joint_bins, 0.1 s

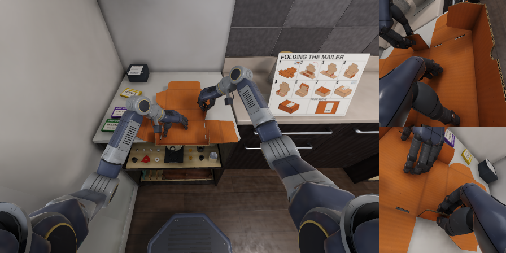R joints 16 60 -37 57 62 -82 -60, 626 -92 58, 13 -1 -99, 24 97 3, 0, tips 13 41 123, 22 51 124, 3 56 126, -13 50 122, -28 51 109. L joints 21 39 -40 86 50 -84 -36, 518 58 16, 2 -2 -100, -43 90 -2, 93, tips 15 8 124, 21 -100 125, 4 -100 125, -12 -101 122, -28 -100 104. Torso joints 468. Base. Camera 106 -1 554, 63 -1 -77, -2 -100 0

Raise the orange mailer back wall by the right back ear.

134 118 126 147 121 133 129 0 128 128 128 128 127 128 128 128 128 128 128 128 128 128 128 128 128 128 128 128 128 128 208 128 128 128 128 128 128 128 128 128 128 128 128 128 128 128 128 128 128 128
